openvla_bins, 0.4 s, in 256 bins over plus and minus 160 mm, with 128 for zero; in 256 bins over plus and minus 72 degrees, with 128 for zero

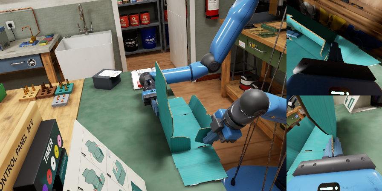R 68 69 1049, 23 65 -72, -97 19 -13, 6. L 221 151 839, -37 59 72, 19 80 -57, 0. Base. Camera 1493, -11 -88 -46

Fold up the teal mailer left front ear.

128 128 128 130 142 136 4 127 109 150 128 128 128 0 128 128 128
